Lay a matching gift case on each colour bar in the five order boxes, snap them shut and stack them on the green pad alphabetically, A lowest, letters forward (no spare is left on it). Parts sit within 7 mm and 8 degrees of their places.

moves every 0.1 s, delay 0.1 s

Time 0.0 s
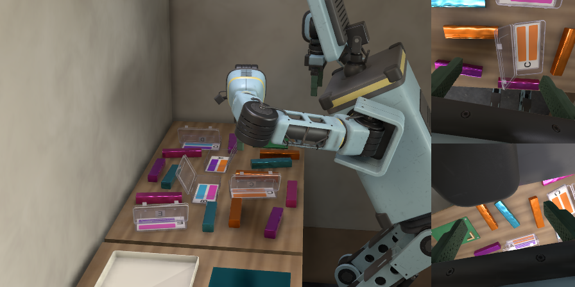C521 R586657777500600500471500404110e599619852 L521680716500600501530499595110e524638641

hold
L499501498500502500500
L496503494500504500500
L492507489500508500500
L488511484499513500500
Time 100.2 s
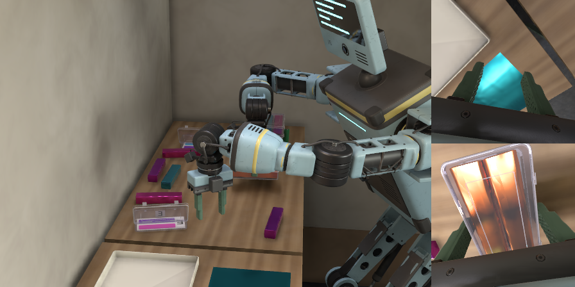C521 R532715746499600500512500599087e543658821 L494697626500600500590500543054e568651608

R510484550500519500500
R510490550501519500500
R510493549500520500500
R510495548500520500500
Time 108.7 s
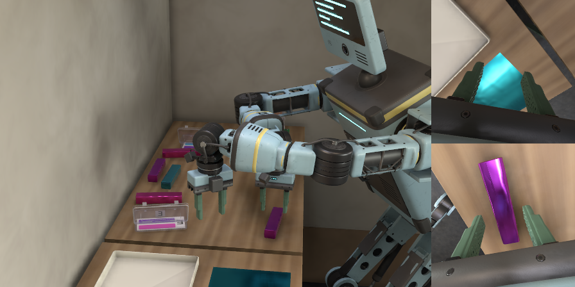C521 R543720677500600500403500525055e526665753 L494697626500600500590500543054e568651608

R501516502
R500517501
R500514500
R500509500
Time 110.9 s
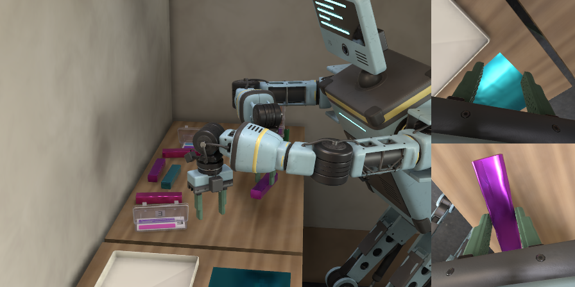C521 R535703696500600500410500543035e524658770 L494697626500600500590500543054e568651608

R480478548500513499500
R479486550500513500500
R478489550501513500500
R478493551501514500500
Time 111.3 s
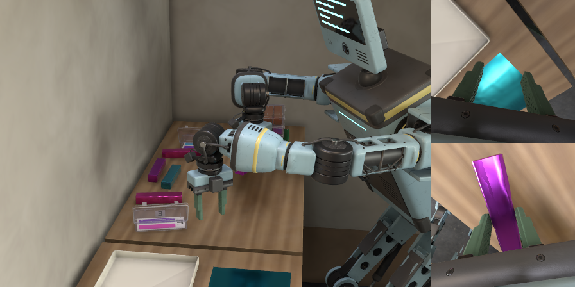C521 R527694717500600499420500560035e528653791 L494697626500600500590500543054e568650609

R477497551500514500500
R477499552500514500500
R477500552501514500500e523500541
R478500551501514500500e523497535
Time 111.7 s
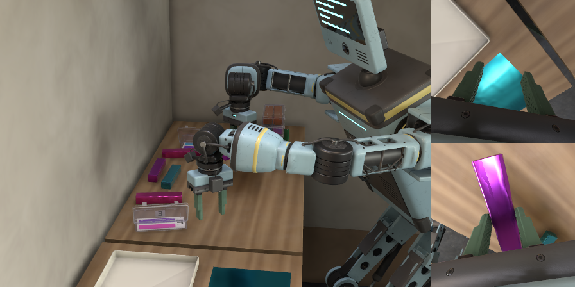C521 R517693740500600499435500576035e536653811 L494697626500600500590500543054e568650608

R478500551500514500500
R478499551500514500500
R478500553501515500500
R478500552501515500500
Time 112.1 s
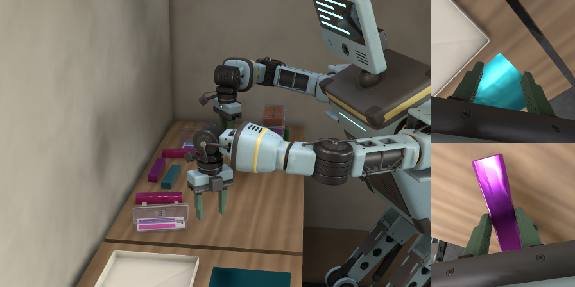C521 R507693762500600500452500588035e547653825 L494697626500600500590500543054e568651608

R478500551500514500500
R477500552500514500500
R477500552500513500500
R478500551501513501500
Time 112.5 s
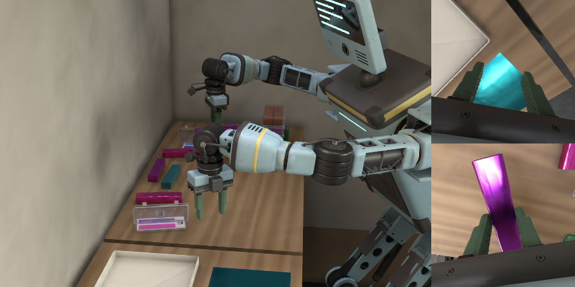C521 R498693785501600499472501596035e555654833 L494697626500600500590500543054e568651608

R478500551501513501500
R478500551500512500500e505497504
R478500551500512500500e502497501
R478500551501512500500e496498497
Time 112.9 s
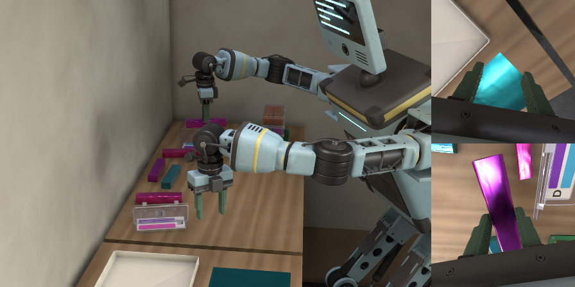C521 R488693807500600499491501600035e558654835 L494697626500600500590500543054e568651608

R478502550501511500500e492498494
R480504545501509501500
R483505538501507501500
R488506525500505501500
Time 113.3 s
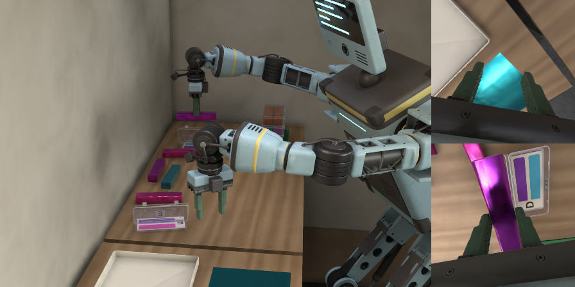C521 R481694826501600500505500600035e556653834 L494697626500600500590500543054e568651608

R492507513
R496505504501501500500
hold
R500500499
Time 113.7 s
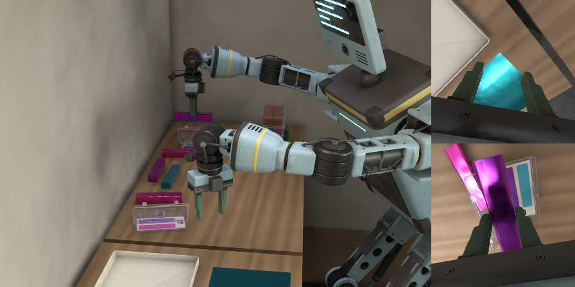C521 R477697834500600500510500599035e553654831 L494697626500600499590500543054e568651608

hold
R500500500500500501500
R502504502500500502500
R505510505500500503500
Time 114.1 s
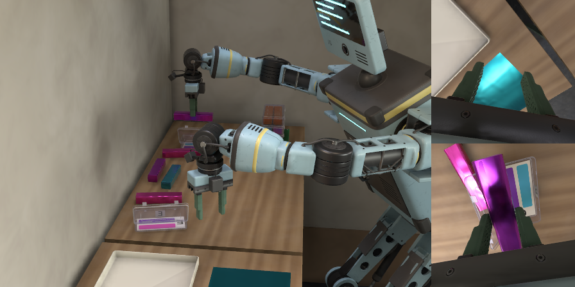C521 R477697834499600500510500599035e554654832 L494697626500600500590500543054e568651608

R509519510500500505500
R511527512500500506500
R510531509500500504500
R505530504500500502500
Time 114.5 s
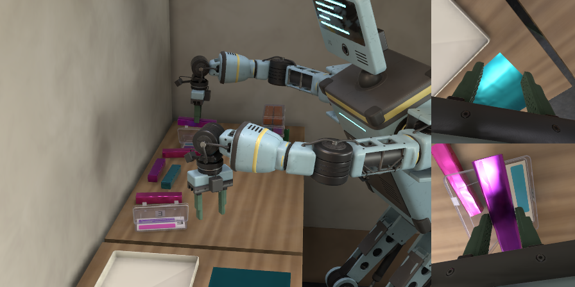C521 R481707838492600501510500599035e561656838 L494697626500600500590500543054e568651608

R502526501
R502521501
R502516500
R502512500
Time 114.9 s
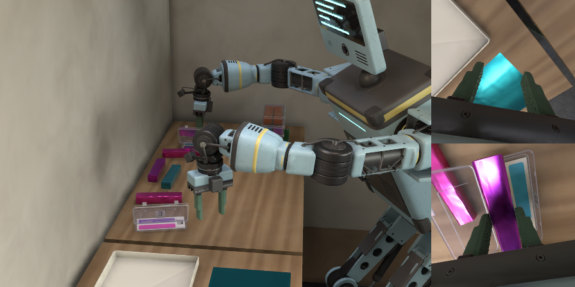C521 R482717838492600501510500599035e564659839 L494697626500600500590500543054e568651608

R504508499
R506505499
R504504499500500498500
R500506500499500496500
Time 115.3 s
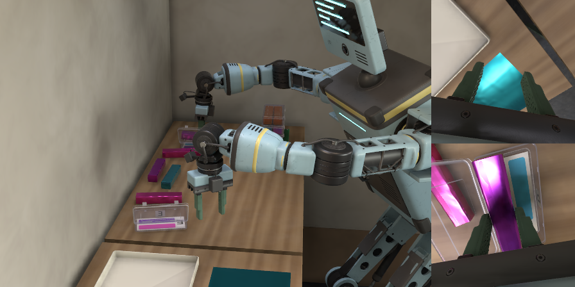C521 R484721838492600500510500599035e565659840 L494697626500600500590500543054e568651608

R497510500493500495500
R497512500488499496500
R498511500486499498500
R500508500488500500500
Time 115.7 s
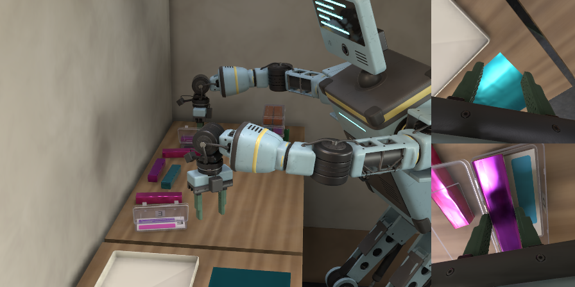C521 R483725838498599488510512599035e561661837 L494697626500600500590500543054e568651608

R500504500493500501500
hold
hold
R500500500500500500508
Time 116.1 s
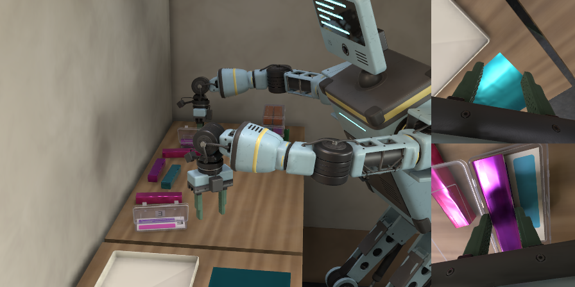C521 R483727838497598479510521597035e560663836 L494697626500600500590500543054e568651608

hold
hold
hold
R500498500
R500490503504501499500
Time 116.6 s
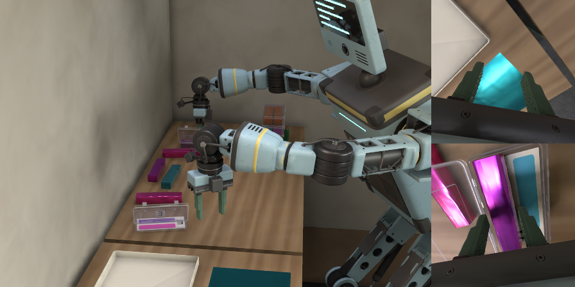C521 R483727838497598479510521597043e560663836 L494697626500600500590500543054e568651608

R501479506507500499500
R501468506509494500500
R500461505509488500500
R498458497508485500500
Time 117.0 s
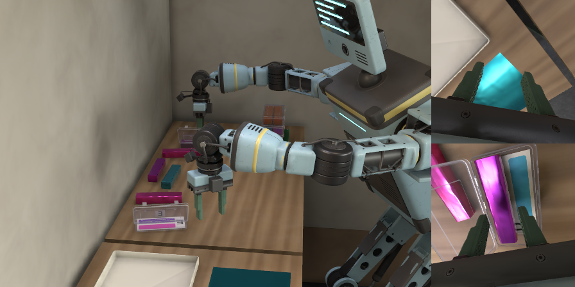C521 R483718840498599488507512599043e561660837 L494697626500600500590500543054e568651608

R495461487507483500500e494487496
R491471474505481500500
R488482464503481500512
R487491460502481500500
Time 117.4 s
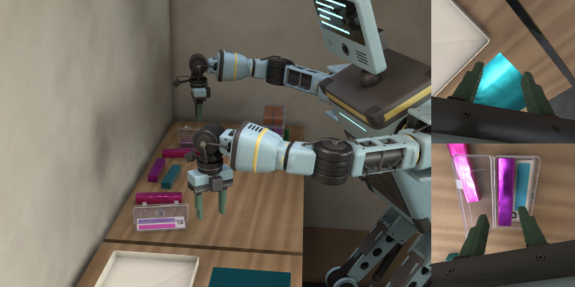C521 R481702835499600498482502598043e558655836 L494697626500600499590500543054e568650608

R488495460501482500500
R488498460500482500500
R488499461499482499500
R487500462499481499500
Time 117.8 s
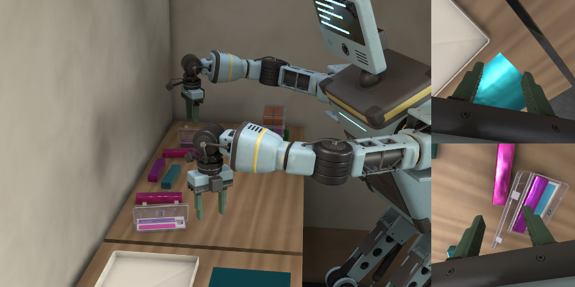C521 R476699818499600500455499590055e552655830 L494697626500600499590500543054e568651608

R487501462500481500500
R488503462500482500500
R488504462500482500500
R488506462500482500500
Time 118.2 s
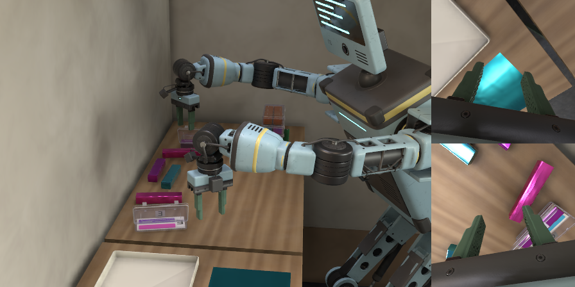C521 R471699803500600500435500576055e544655822 L494697626500600499590500543054e568651608

R488508461500481500500e486499478
R488512461500481500500
R488515462500482501500
R488522462499482501500
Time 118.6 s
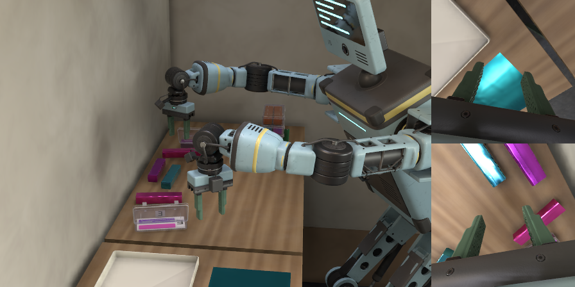C521 R465703784500600500414500552055e537655812 L494697626500600499590500543054e568651608

R489528465499482500500
R490530469500484500500
R491526474500487500500
R494518482500491500500
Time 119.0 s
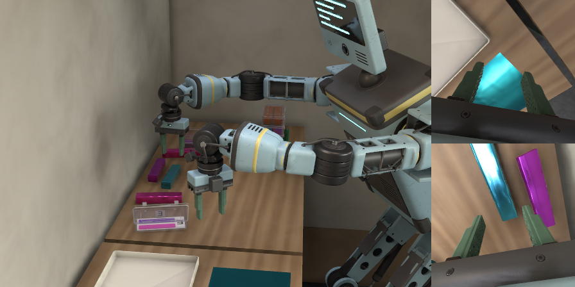C521 R461713771500600500405500530055e531660800 L494697626500600499590500543054e568651608

R497512489500495500500
R498505495
hold
hold
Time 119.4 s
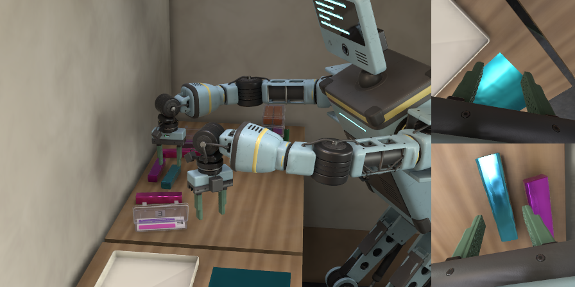C521 R458720763501600500402501519055e529662794 L494697626500600499590500543054e568651608

R500500501
hold
hold
R502505499
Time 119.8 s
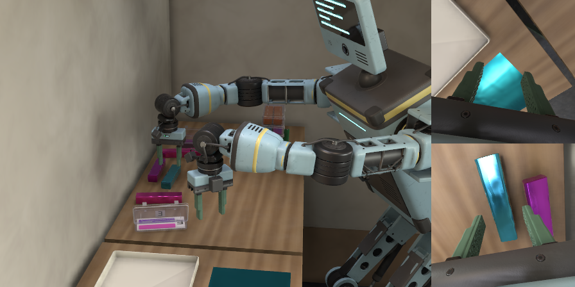C521 R458720763500600500402500519055e529662794 L494697626500600500590500543054e568651608

R504511498500499500500
R504517498
R502519499
R500515500
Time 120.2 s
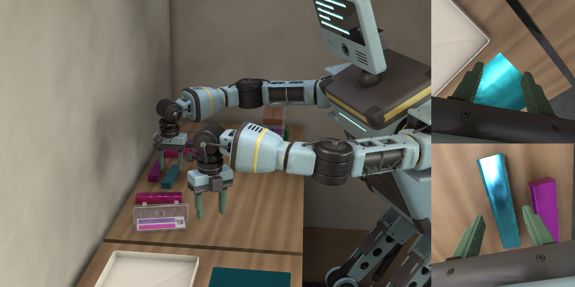C521 R459724763500600500402500518055e529664795 L494697626500600500590500543054e568651608

R500510500
hold
R500501500500500501500
R500500500500500501477
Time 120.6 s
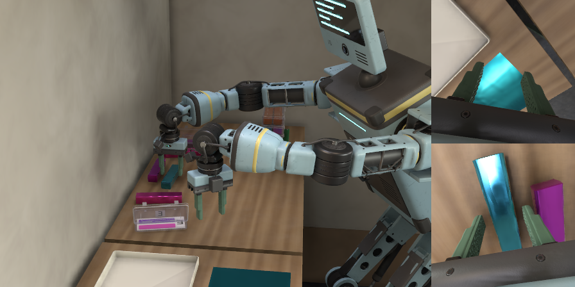C521 R459729763500600500402500518055e529667794 L494697626500600500590500543054e568651608

R500500500
hold
hold
hold
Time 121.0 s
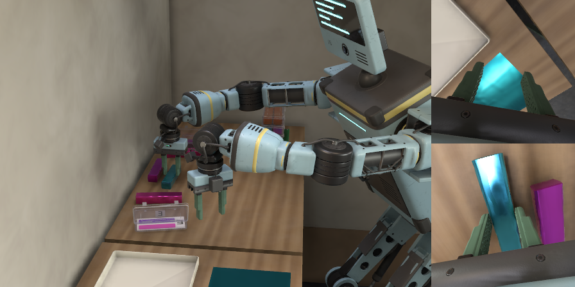C521 R459729763500600500402500518034e530667795 L494697626500600500590500543054e568651608

hold
R500493501500501500500
R501485503500502500500
R503474512500506500500
R506466522500510500500
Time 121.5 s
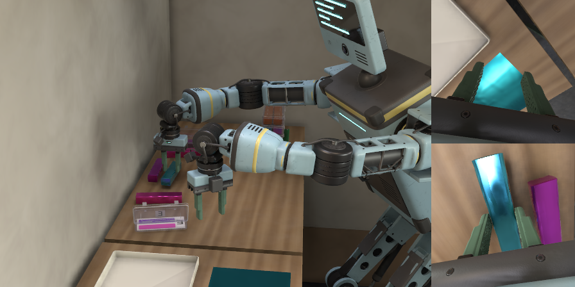C521 R460725764499600500402500520034e530665796 L494697626500600500590500543054e568651608

R507459530500514500500
R509457533500517499500
R510460538500518499500
R511465542500519500500
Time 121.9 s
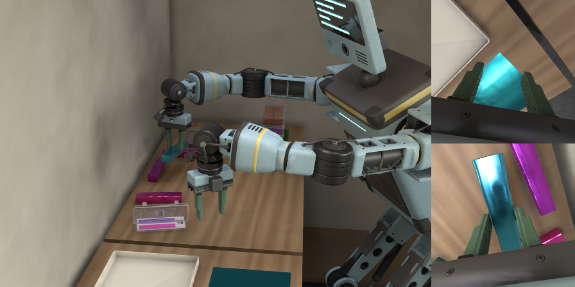C521 R463707777500600500409500542034e533658806 L494697626500600500590500543054e568651608

R512474545500519500500
R512480548500519500500
R512485549500519500500
R513490549500519500500
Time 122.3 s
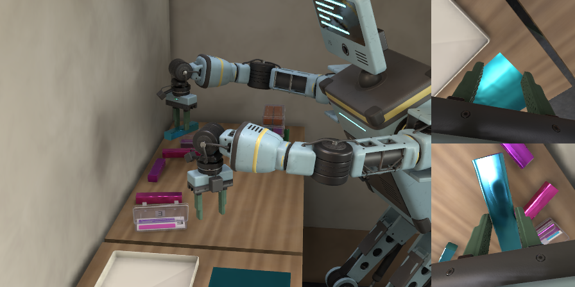C521 R468696797499600500425500566034e541654818 L494697626500600500590500543054e568651608

R513494549500520500500
R513497549500519499500
R512499550500519499500
R512501551501520500500
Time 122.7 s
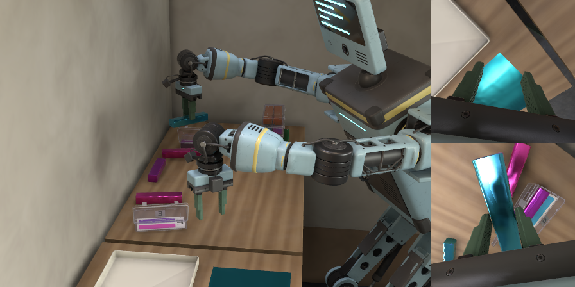C521 R473694815500600500444500583034e549653827 L494697626500600500590500543054e568651608

R513503550501519500500
R514504551500519500500e515497513
R514508553500519500500
R513512552500519500500
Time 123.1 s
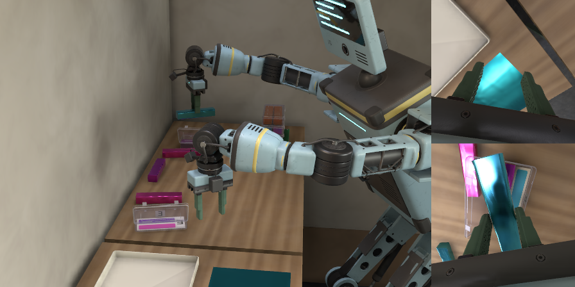C521 R480696840500600500473500596034e555653833 L494697626500600500590500543054e568651608

R512520550501518500500
R512525546501517500500
R510528538500514500500
R508527530500511500500
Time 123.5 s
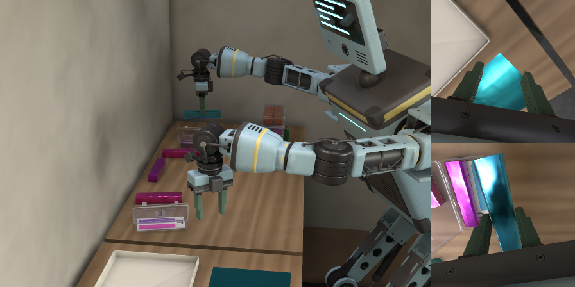C521 R485705861500600500500500600034e558655835 L494697626500600500590500543054e568651608

R505520520501508500500
R503512512501505501500
R501505505
hold
